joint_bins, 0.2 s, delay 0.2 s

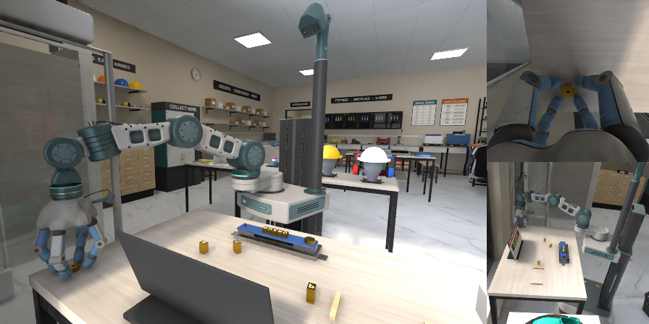R joints -15 13 64 43 -1 73 -64, 757 60 18, 0 0 -100, 41 91 1, 41, tips 0 -30 158, 30 0 158, 0 30 157, -30 0 158. Torso joints 594. Base. Camera 765 706 324, -62 -77 -12, -78 63 1

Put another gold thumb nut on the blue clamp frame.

128 128 128 128 128 128 128 46 128 130 128 126 128 128 128 126 128 130 128 128 128 128 128 128
